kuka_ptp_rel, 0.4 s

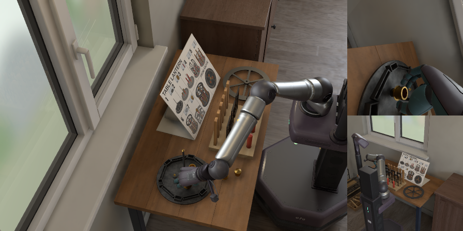R joints -44 63 33 53 -78 68 58, 527 507 47, 17 -39 -90, 92 38 0, 37, tips 13 20 124, 24 72 125, 6 71 125, -10 42 58, -22 40 53. Torso joints 487. Base. Camera 237 1417 1631, 22 -61 -77, -96 -27 -5

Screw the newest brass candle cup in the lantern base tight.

PTP_REL {A1 1.24, A2 -1.31, A3 0.34, A4 3.13, A5 -0.84, A6 -3.33, A7 -1.36}
GRIP(37.3)
SET_thumb({thumb_x -0.2, thumb_y 1.2, thumb_z 0.0})
SET_index({index_x -0.2, index_y -1.3, index_z 0.0})
SET_middle({middle_x 0.2, middle_y -1.5, middle_z -0.1})
SET_ring({ring_x 0.2, ring_y -1.5, ring_z 4.5})
SET_little({little_x -0.6, little_y -0.3, little_z 3.7})
